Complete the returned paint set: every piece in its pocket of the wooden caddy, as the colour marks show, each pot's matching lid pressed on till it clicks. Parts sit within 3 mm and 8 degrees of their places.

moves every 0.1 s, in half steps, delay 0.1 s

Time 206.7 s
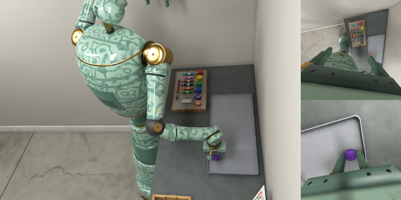C546 R509846454500600500401500516034e445755449 L463692596500600500584500446110e394649615

R499476504
R499458518500496500500
R497446536500490502500
R494448562500482502500
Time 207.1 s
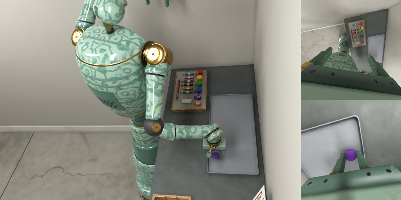C546 R509841455501600500401501515034e443753448 L463692596500600500584500446110e394649615

R490456586500476500500e485510514
R489466604500470500500e486532534
R488474616500468500500e500536535
R489482622502466502500e515534529
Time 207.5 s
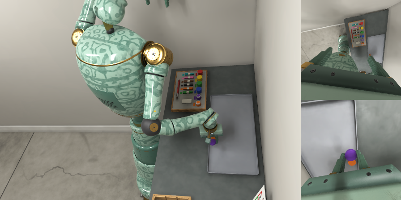C546 R507831471501600499400501499034e441754450 L463692596500600500584500446110e394649615

R490488620502466502500e525536529
R490494620500466500500
R487496622500466500500
R487498622502466500500
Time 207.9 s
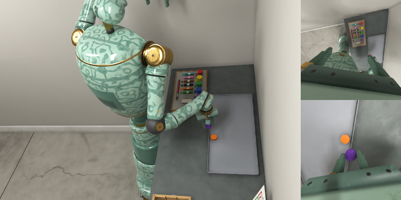C546 R505828497501600499403500474034e445762457 L463692596500600500584500446110e394649615

R488500620502466500500
R488504618500466500500
R490504620500464500500
R489504622502466500500
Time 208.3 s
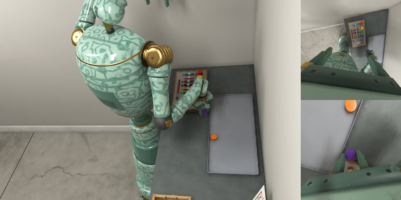C546 R502828522501600499413500451034e452771469 L463691596500600500584500446110e394649615

R488506620502466500500e540530581
R488506610500468500500e539522576
R490506596500472500500e532516569
R492506578502478500500e524512557
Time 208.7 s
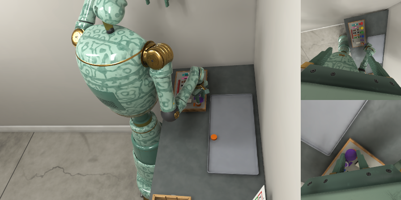C546 R500829547501600499428500431034e460778486 L463691597500600500584500446110e394649615

R493506558502484500500e519506542
R495508538502490500500
R498508522502494500500
R499508508
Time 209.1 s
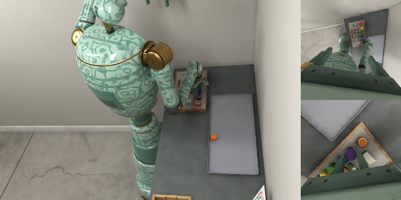C546 R499831560501600499437500422034e464780496 L463691597500600500584500446110e394649615

R500508502
hold
hold
hold
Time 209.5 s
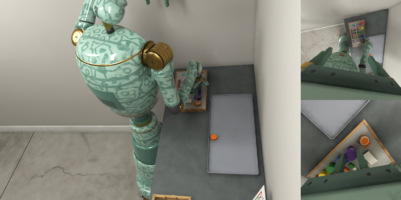C546 R499833561501600500438500422034e465780496 L463692596500600500584500446110e394649615

hold
hold
R498510500
R496518499
R496520499502500502500
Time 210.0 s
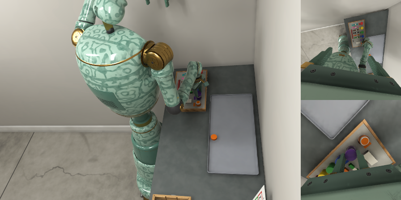C546 R499834561501600500438500422034e465780496 L463692596500600500584500446110e394649615

R498516500
R500510500
R500508500
hold
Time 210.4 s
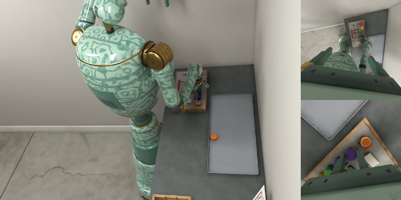C546 R498837561500600500438500422034e466780496 L463692596500600500584500446110e394649615

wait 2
R500504500
R500508500
R500512500
R500516500
R500518498
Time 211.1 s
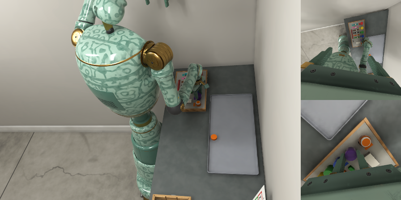C546 R498838561500600500438500422034e466779496 L463691596500600500584500446110e394649615

R500518498
hold
hold
R500512498
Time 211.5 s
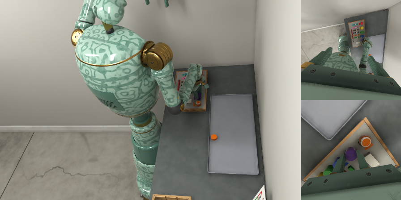C546 R498838561500600500438500422034e466779496 L463691596500600500584500446110e394649615

R500508498
R500506498
R500504500500500500510
R500504500500500500508
hold
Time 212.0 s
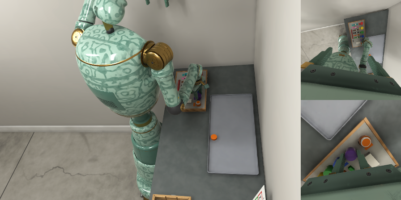C546 R498838561500600500438500422044e466780496 L463692597500600500584500446110e394649615

hold
hold
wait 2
R500496498
R500490498
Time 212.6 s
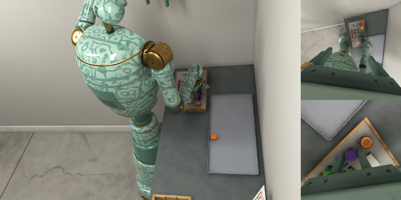C546 R498838561500600500438500422042e466780496 L463691596500600500584500446110e394649615

R500484500
R500480498
R502480480500498498500e499498482
R506480458500496500505e501496462
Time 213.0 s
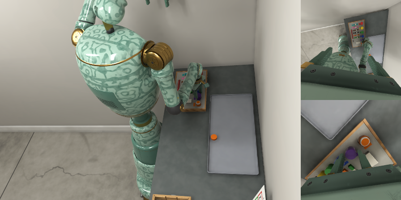C546 R498835561500600500438501421042e465780496 L463692597500600500584500446110e394649615

R511484431500494500500e503490440
R515488409500492500500e503480419
R519490390500490500500e505468399
R521492376500490500500e506456389
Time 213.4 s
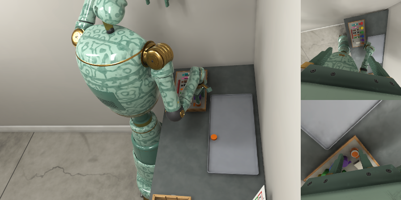C546 R501832545501600501442501418047e465777483 L463691596500600500584500446110e394649615

R520496370498488500500
R521498366498488500500
R523502368500488500500
R522508372500488500500
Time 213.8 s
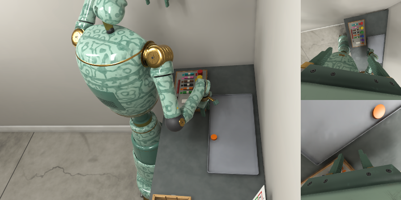C546 R505831518500600500449500414047e466766460 L463692596500600500584500446110e394649615

R520514380500490500500
R518518395498492500500
R514522415498492500500
R510524435498494500500
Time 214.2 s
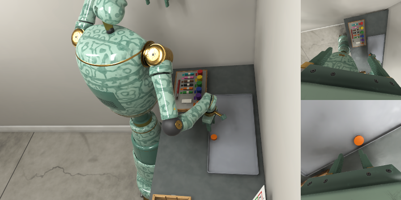C546 R510834494500600500456500410047e464752445 L463691596500600500584500446110e394649615

R506528456500496500500
R502528476
R500520490
R500512498
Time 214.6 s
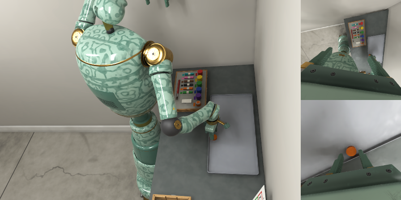C546 R511840486500600500458500409047e464750442 L463691596500600500584500446110e394649615

hold
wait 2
R498500500
hold
hold
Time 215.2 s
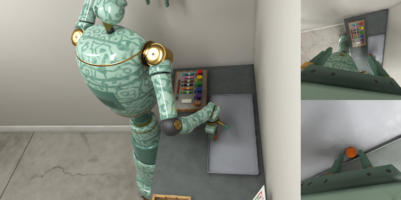C546 R511841486500600500458500409047e464750443 L463691596500600500584500446110e394649615

hold
R498510500
R498520502
R498522502
R500518500
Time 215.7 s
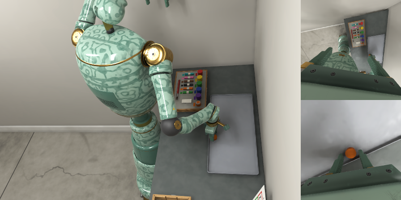C546 R511843486500600500458500409047e463752444 L463692596500600500584500446110e394649615

R500512500
hold
R500500500
R500500500500500500476
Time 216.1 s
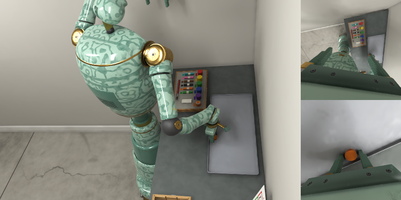C546 R511846486500600500458500409047e464753445 L463692596500600500584500446110e394649615

hold
hold
hold
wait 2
R500494500
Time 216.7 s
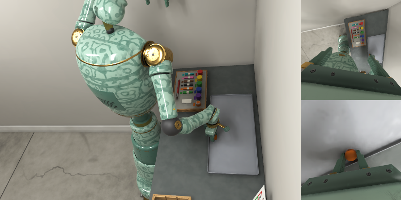C546 R511846486500600500458500409033e464753445 L463692596500600500584500446110e394649615

R500490500
R500484500
R498474502
R495454513500498500500
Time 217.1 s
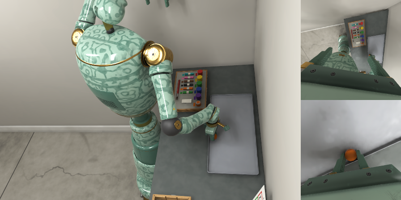C546 R511844486500600500458500409033e464752444 L463692596500600500584500446110e394649615

R494436533500494500500
R487440557500492500500
R482452576500490500500
R478466594500488500500
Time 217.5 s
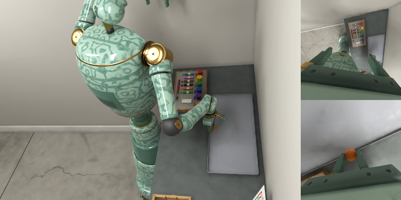C546 R509832494500600500462500407033e464749442 L463691596500600500584500446110e394649615

R477476603500486500500
R476488607500486500500
R474496607500486500500e520562569
R474502609500486500500e516562580
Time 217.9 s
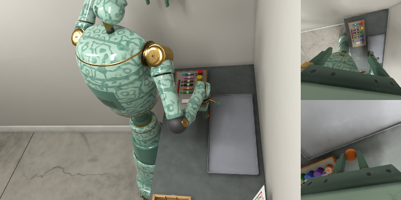C546 R504828516501600500471500404033e470758450 L463692596500600500584500446110e394649615

R474506607500484500500e513556584
R477508600502486500500
R480508588502488500500
R483508570500490500500
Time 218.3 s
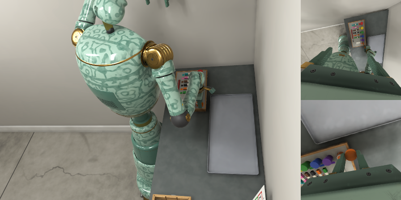C546 R499829537501600500481500402033e472770467 L463692597500600500584500446110e394649615

R486508552500494500500
R492508533502496500500
R494510519
R499510508
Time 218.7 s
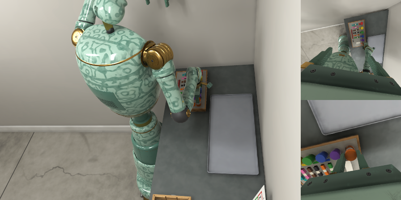C546 R496831547501600500486500401033e473775478 L463692597500600500584500446110e394649615

R500508502
hold
R498502500
hold
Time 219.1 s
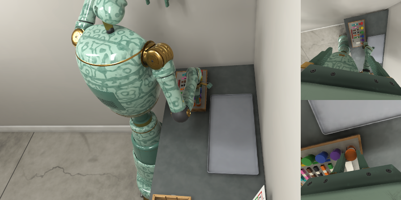C546 R496833548501600500486500401033e473775479 L463692596500600500584500446110e394649615

hold
hold
R500510500500500502500
R498520500
R498522500502500502500
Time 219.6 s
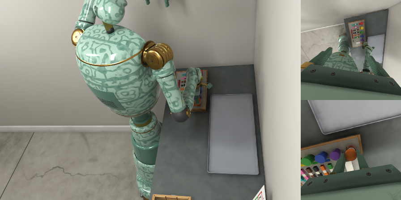C546 R496834548501600500486500401033e473775479 L463692596500600500584500446110e394649615

R500516500
R500510498
R498508500
R500504500
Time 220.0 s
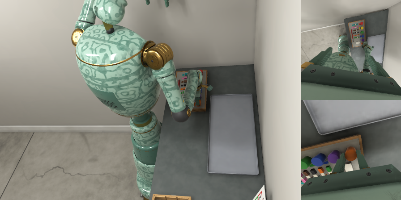C546 R496837548500600500486500401033e473775479 L463691596500600500584500446110e394649615

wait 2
R500506500
R500510500
R498514500
R498518500
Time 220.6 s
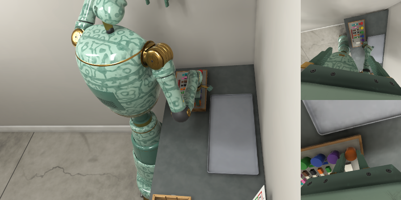C546 R496838548500600500486500401033e473775479 L463691596500600500584500446110e394649615

R498520500
hold
hold
R498512500
R498508500
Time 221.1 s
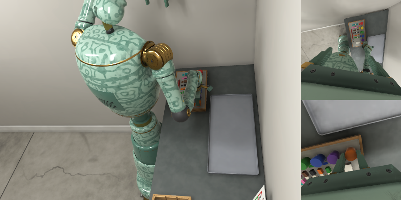C546 R496838548500600500486500401033e473775479 L463691596500600500584500446110e394649615

R498504500
R498504500500500500510
R498504500500500500508
R500502500
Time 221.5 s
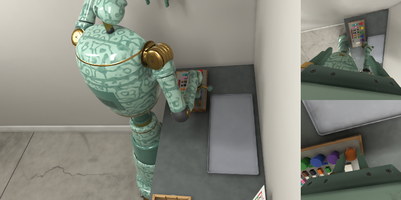C546 R496838548500600500486500401033e473775479 L463692596500600500584500446110e394649615

hold
R500498500
hold
hold
R500496500
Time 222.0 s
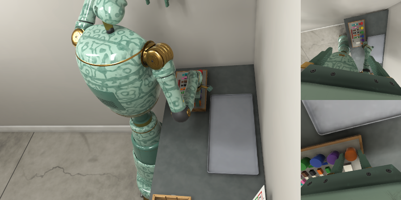C546 R496838548500600500486500401041e473775479 L463691596500600500584500446110e394649615

R500492500
R500486500
R498472498
R492432488
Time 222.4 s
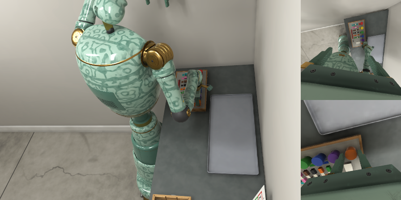C546 R496837548500600500486500401041e473775479 L463692596500600500584500446110e394649615

R482398476500500500528e486496479
R472414462e480490466
R466454451
R464490451
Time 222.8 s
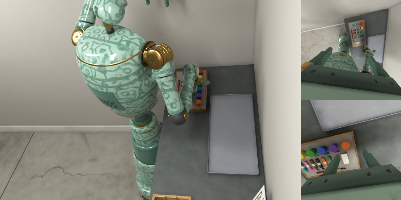C546 R493821543500600501486501401069e470774474 L463692597500600500584500446110e394649615

R470508456
R479516470
R487516483
R493510493
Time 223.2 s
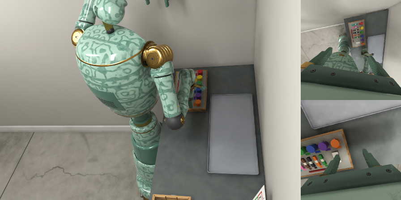C546 R486821534500600501486501401069e466769465 L463691596500600500584500446110e394649615

hold
hold
hold
hold
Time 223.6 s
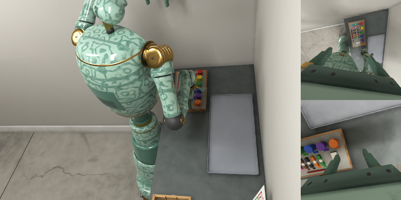C546 R486822534500600500486500401069e465769463 L463692596500600500584500446110e394649615

hold
hold
hold
hold
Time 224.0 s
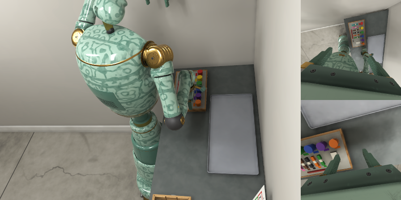C546 R486822534500600500486500401069e465769464 L463692596500600500584500446110e394649615

done
